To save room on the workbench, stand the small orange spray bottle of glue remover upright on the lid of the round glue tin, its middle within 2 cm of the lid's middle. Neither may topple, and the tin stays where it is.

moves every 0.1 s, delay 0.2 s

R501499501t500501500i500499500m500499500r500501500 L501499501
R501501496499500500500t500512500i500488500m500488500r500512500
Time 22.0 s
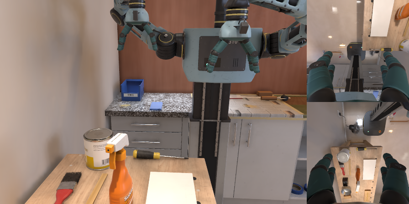C516 R484511474500600500600500493112t519434631i519566631m481566631r481434631e463476545 L557524425500600500400500507112t519566631i519434631m481434631r481566631e630489441

R500504487498501500500
R499508472497502501500t500511500i500489500m500489500r500511500
R498512457495503501500t500511499i500490499m500490499r500510499 L502500501
R498517444494503501500t500511500i500490500m500490500r500510500
R497520434493504501500t500511500i500489500m500489500r500511500
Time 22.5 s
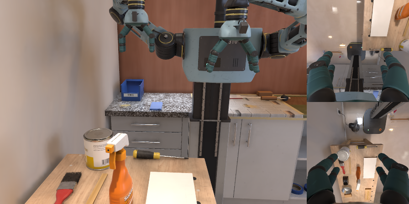C516 R483513467500600498600500491087t519449631i519552632m481552632r481448631e462474539 L557524425500600500400500507112t519566631i519434631m481434631r481566631e629488441

R497522429492504501500t500511500i500489500m500489500r500511500
R496522426492504501500t500505500i500490500m500490500r500510500
R496522426492504501500t500505500i500496500m500496500r500504500
R496523426492504501500t500501500i500500499m500500499r500500499
R496524426491503501500t500508499i500489499m500489499r500511499e505500439
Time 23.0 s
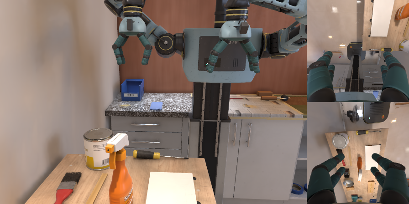C516 R481522437498599490599501485059t519462631i519538631m481538631r481462631e462466517 L557524425500600500400500507112t519566631i519434631m481434631r481566631e630488441

R496524426491503501500t500501500i500499500m500499500r500501500e504508439
R496525426491503501500t500509499i500487499m500487499r500513499e502517439
R496526426491504501500t500497500i500502500m500502500r500498500e504523439
R496530430491504501500t500497500e504529442
R497533436492504501500e507530448
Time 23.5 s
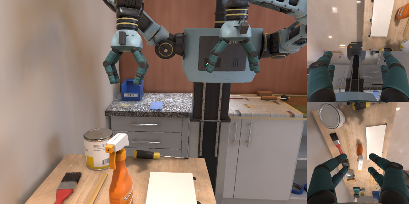C516 R479532406496598481598501481045t519469631i519530631m481530631r481470631e464468491 L557524425500600500400500507112t519566631i519434631m481434631r481566631e630488441

R498536451492504501500e507525459
R499538467492503502500
R500535483493503501500
R501528494
R501518500
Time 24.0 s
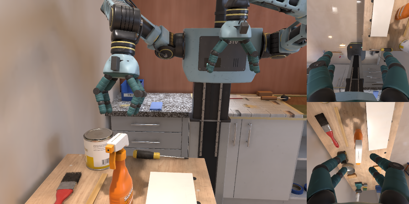C516 R477547386493596472597500476054t519465631i519535631m481535631r481465631e467477476 L557524425500600500400500507112t519566631i519434631m481434631r481566631e630488441

hold
R501503501
hold
hold
hold
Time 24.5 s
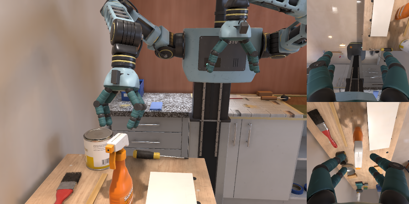C516 R477552386493595470597500475054t519465631i519535631m481535631r481465631e466479475 L557524425500600500400500507112t519566631i519434631m481434631r481566631e630488441

hold
hold
R502498502500500501500
hold
R502498502
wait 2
R500506498500501500500t500505500i500495500m500495500r500505500
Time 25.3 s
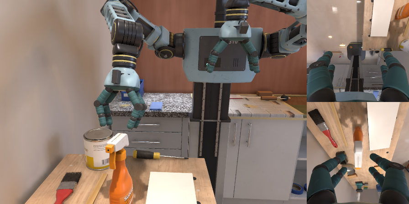C516 R477552386492595470597500475054t519465631i519535631m481535631r481465631e467478475 L557524425500600500400500507112t519566631i519434631m481434631r481566631e630488441

R500513494500502500500
R499522490500503500500t500505500i500495500m500495500r500505500
R498525489t500505500i500495500m500495500r500505500
R499523491499502500500t500505500i500495500m500495500r500505500
R499518495t500505500i500495500m500495500r500505500
R500510498t500505500i500495500m500495500r500505500
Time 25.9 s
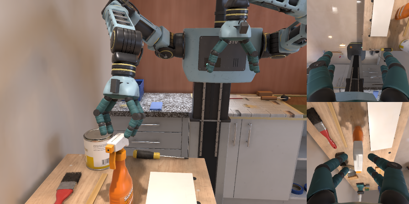C516 R477559383491595471596500472042t519471631i519529631m481529631r481471631e469482470 L557524425500600500400500507112t519566631i519434631m481434631r481566631e630488441

Rt500505500i500495500m500495500r500505500
Rt500505500i500495500m500495500r500505500
Rt500505500i500495500m500495500r500505500
Rt500505500i500495500m500495500r500505500
Rt500505500i500495500m500495500r500505500
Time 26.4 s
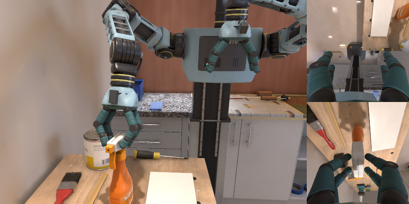C516 R476563381491595470596500471025t519480631i519521631m481521631r481479631e469483469 L557524425500600500400500507112t519566631i519434631m481434631r481566631e630488441

Rt500499500i500495500m500499500r500505500
Rt500501500i500499500m500499500r500501500
Rt500507497i500490496m500490496r500509496
Rt500514495i500481492m500480492r500519492
Rt500518492i500474488m500473488r500525488
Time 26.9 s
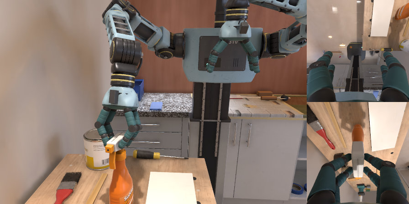C516 R476563381491595470596500471020t519482631i519519631m481519631r481482631e469483469 L557524425500600500400500507112t519566631i519434631m481434631r481566631e630488441

Rt500517493
Rm500475489
hold
R501494501
R501486501
R501473502
R501459505e497491510
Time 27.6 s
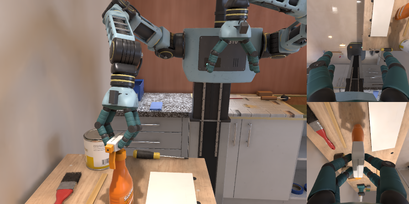C516 R476563381491595470596500471018t519483630i519518631m481518631r481483630e469483469 L557524425500600500400500507112t519566631i519434631m481434631r481566631e630488441

R498448514
R492443526
R486445538
R481450548
R479456554
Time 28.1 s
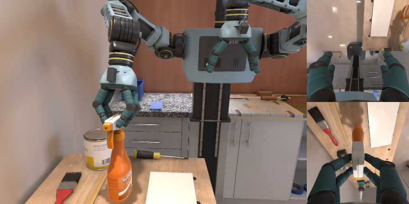C516 R474546385491595470596500471018t519483630i519518631m481518631r481483630e465477479 L557524425500600500400500507112t519566631i519434631m481434631r481566631e630488441

R477462558
R476468561e472515555
R476474563
R476480563
R477487561
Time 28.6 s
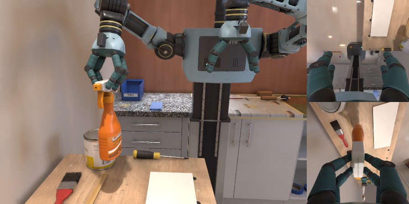C516 R464529408491595469596500471018t519483630i519518631m481518631r481483630e453479503 L557524425500600500400500507112t519566631i519434631m481434631r481566631e630489441

R481492556502499500500e474585522
R485496547e481604498
R486499541e493599485
R486502537e502568493
R486504537e503538512
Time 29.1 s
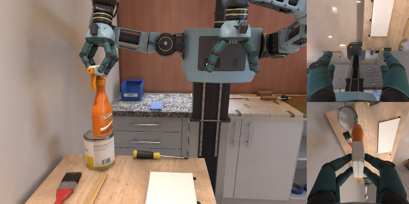C516 R455525430492595469596499473018t519483630i519518631m481518631r481483630e444514511 L557524425500600500400500507112t519566631i519434631m481434631r481566631e630488440

R487503537501502501500e502518525
R490505531e502510525
R493506522e502505519
R497505512e501502511
hold
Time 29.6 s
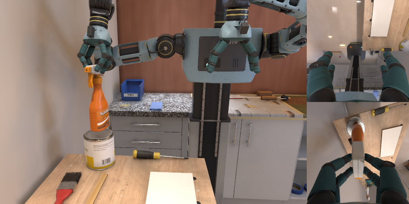C516 R450527443492595469596499472018t519484630i519518631m481518631r481483630e446526517 L557524425500600500400500507112t519566631i519434631m481434631r481566631e630488440

R501499502
hold
hold
hold
hold
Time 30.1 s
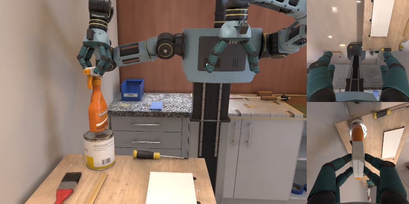C516 R449529445491595470596500472018t519484630i519518631m481518631r481483630e446527519 L557524425500600500400500507112t519566631i519434631m481434631r481566631e630489441

hold
R502500501501500500500
R502502501
R503504501e500498504
R503505501e500499506
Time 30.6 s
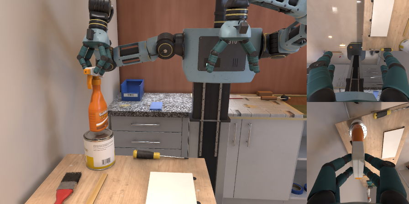C516 R449529445491595470596500471018t519483630i519518631m481518631r481483630e446527519 L557524425500600500400500507112t519566631i519434631m481434631r481566631e630489441

R502505501e500500505
R502505501e500502505
R502505501
R502504502
R502504502
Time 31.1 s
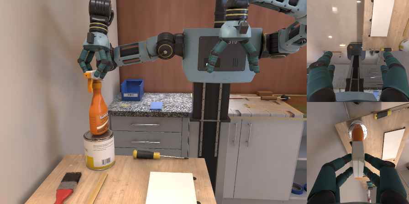C516 R449532445491595471596500471018t519484630i519518631m481518631r481483630e446527521 L557524425500600500400500507112t519566631i519434631m481434631r481566631e630489441

R502497501
R501497501
Rt500515494i500474488m500475488
hold
hold
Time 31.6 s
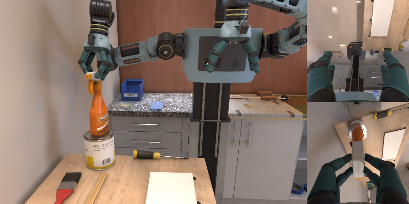C516 R449533445492595471596500471018t519483630i519518631m481518631r481483630e446527521 L557524425500600500400500507112t519566631i519434631m481434631r481566631e630489441

hold
R502500502t500512496i500480491m500481492r500518492
Rt500504499i500493498m500493498r500506498
Rt500499500i500501500m500501500r500499500
R501498501t500497500i500503500m500503500r500497500
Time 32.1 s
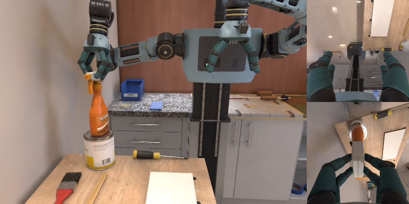C516 R449533445491595471596500471019t519483631i519518631m481518631r481483630e446527521 L557524425500600500400500507112t519566631i519434631m481434631r481566631e630489441

R502492503t500495500i500505500m500505500r500495500
R503484505t500483500i500517500m500517500r500482500
R504472509t500482500i500518500m500518500r500481500e497483497
R507464511i500514500m500514500r500486500e496471500
R513461509e495465501
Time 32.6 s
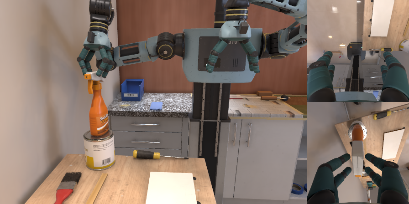C516 R450528446491595471596500471047t519468631i519531631m481531631r481469631e445525520 L557524425500600500400500507112t519566631i519434631m481434631r481566631e630489441

R521462504e496463496
R528466498e498465490 Le499499501
R533472492e500471484
R535481489
R530487489499499499500
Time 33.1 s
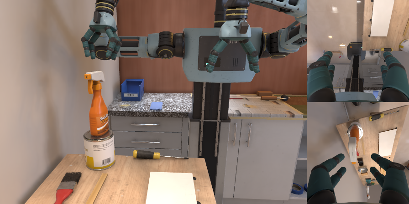C516 R459513447491595471596500471060t519462631i519538631m481538631r481462631e444511518 L557524425500600500400500507112t519566631i519434631m481434631r481566631e630488441

R521491493
R512494497500500500500
R506496500
hold
hold
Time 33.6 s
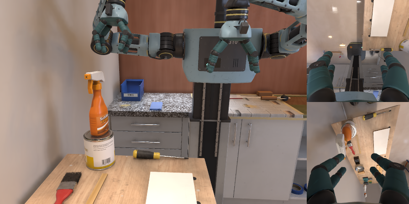C516 R465510444491595471596500471060t519462631i519538631m481538631r481462631e444507512 L557524425500600500400500507112t519566631i519434631m481434631r481566631e630488441

hold
hold
hold
hold
hold
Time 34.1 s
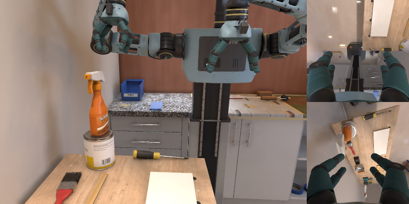C516 R466510444491595471596500471060t519462631i519538631m481538631r481462631e444507512 L557524425500600500400500507112t519566631i519434631m481434631r481566631e630488441

hold
hold
hold
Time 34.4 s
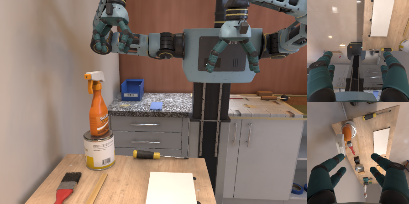C516 R466510444491595471596500471060t519462631i519538631m481538631r481462631e444507512 L557524425500600500400500507112t519566631i519434631m481434631r481566631e630488441

hold
hold
hold
hold
hold
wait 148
done
